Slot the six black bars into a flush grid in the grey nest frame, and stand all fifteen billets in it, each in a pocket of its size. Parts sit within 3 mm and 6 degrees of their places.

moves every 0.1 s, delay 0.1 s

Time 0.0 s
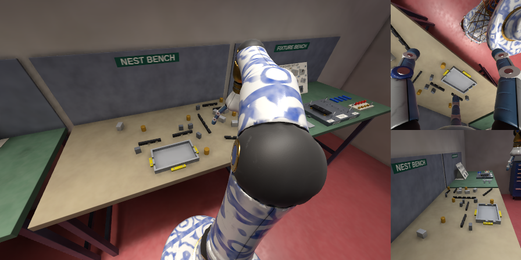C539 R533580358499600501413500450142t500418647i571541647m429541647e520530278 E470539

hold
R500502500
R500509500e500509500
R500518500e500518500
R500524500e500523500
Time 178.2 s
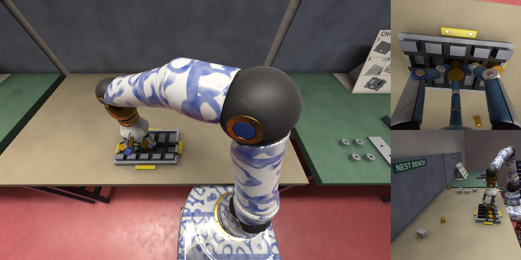C555 R447617321500600500409500542026t500479646i518510646m482511646e516529284 E500555

hold
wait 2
R500500501499500500500
hold
R500501501499500500500
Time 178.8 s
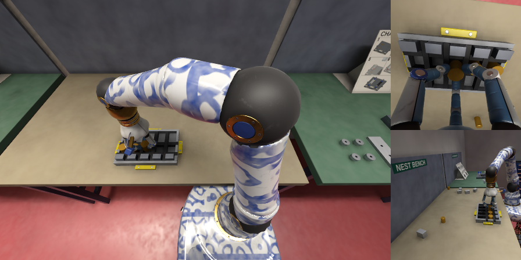C555 R447617321500600499409500542026t500479646i518510646m482511646e516529285 E500555

R500502500t500512494m514490492
R500504500
R500504500
R500502500
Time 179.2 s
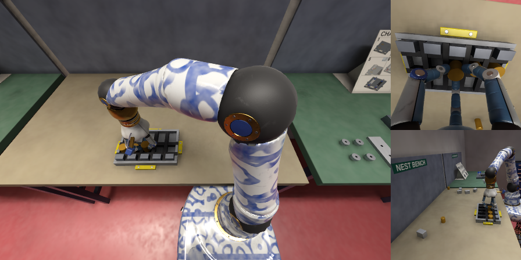C555 R447619321500600499409500542026t500479646i518510646m482510646e515530285 E500555

R500501500
hold
hold
hold
R501501500
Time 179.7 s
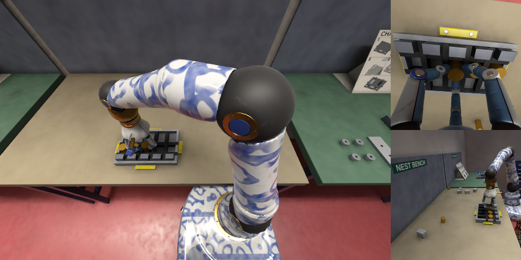C555 R447619321500600499409500542026t500479646i518510646m482510646e515530285 E500555

R501504500
R500506500
R500507500t500509496i490493495m511492494
R500506500t500503499i497498499m504497499
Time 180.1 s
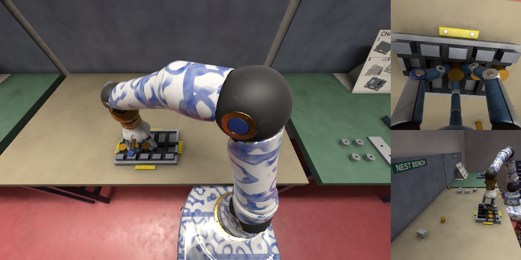C555 R447622321500600499409500542027t500478646i518510646m481510646e515530286 E500555

Rt500499500i501500500m499500500
hold
hold
R500497500
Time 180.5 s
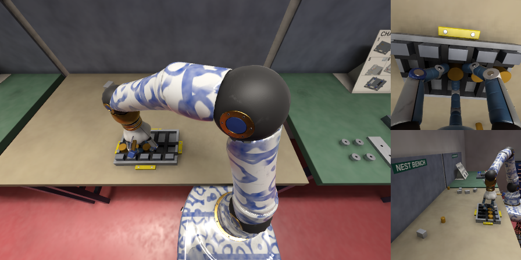C555 R447623321500600499409500542030t500476646i520511646m480511647e514530286 E500555

R500494500t500499500i501501500m499501500
R500491500i502502500m498502500
R500492500t500498499
R500495500t500499500
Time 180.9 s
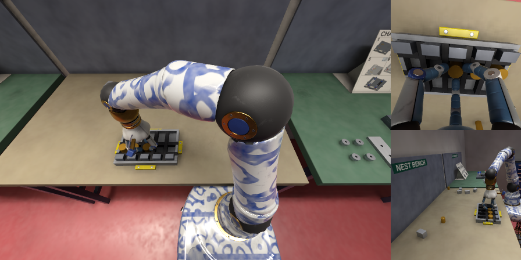C555 R447620321500600499409500542033t500475646i521512646m479512646e515530286 E500555

Rt500499500i501501500m499501500
Ri501500500
Ri501500500
R501498500t500497500i503502500m497502500
R502492501t500493500i506504500m494503500
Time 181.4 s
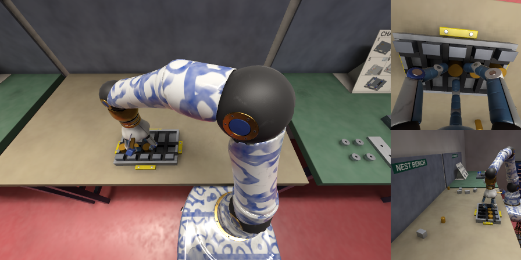C555 R447619321500600499409500542036t500474646i523513646m477513647e515530285 E500555

R505486504m494503500
R516484515501502500500
R529486526503503500500i502501500
R539488534504504500500
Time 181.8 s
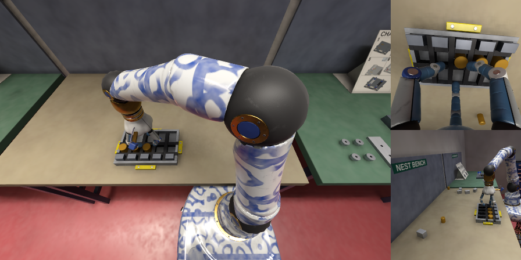C555 R454613327499600501410499544049t500468646i528517646m472516647e519528283 E500555

R544491537505505500500
R546493539505505500500
R546495539505505500500
R546495540506505500500
